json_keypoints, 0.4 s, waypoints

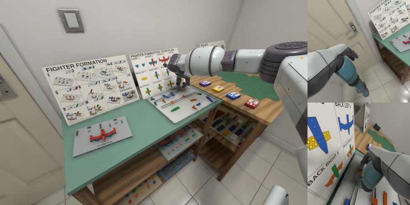R 780 -663 17, 0 -3 -100, 2 -100 3, 7, tips 24 38 133, 26 78 136, 9 54 93. L 541 346 243, 0 0 -100, -100 0 0, 119, tips 22 14 152, 30 -130 154, 6 -130 154. Base. Head -34 36. Camera 250 -48 448, 68 -45 -58, -55 -83 0
{"right": {"points": [780.0, -659.5, 137.0, 779.3, -648.9, 16.6, 780.0, -676.3, 17.4], "thumb": [23.8, 38.3, 133.0], "index": [26.1, 78.2, 135.6], "middle": [8.9, 54.0, 92.8]}, "left": {"points": [541.3, 345.6, 363.4, 471.7, 345.6, 243.4, 610.7, 345.6, 243.3], "thumb": [21.6, 13.6, 151.9], "index": [29.9, -129.6, 153.6], "middle": [5.8, -130.1, 154.5]}, "base": [0.0, 0.0, 0.000], "head": [-0.587, 0.623]}

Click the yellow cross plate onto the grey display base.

{"right": {"points": [779.6, -659.7, 130.6, 779.3, -649.0, 10.3, 780.0, -676.8, 11.0], "thumb": [23.8, 38.4, 133.1], "index": [26.0, 77.7, 135.6], "middle": [8.9, 54.3, 92.6]}, "left": {"points": [540.8, 345.5, 363.9, 471.2, 345.4, 244.0, 610.2, 345.4, 243.9]}, "base": [0.0, 0.1, 0.000], "head": [-0.585, 0.624]}
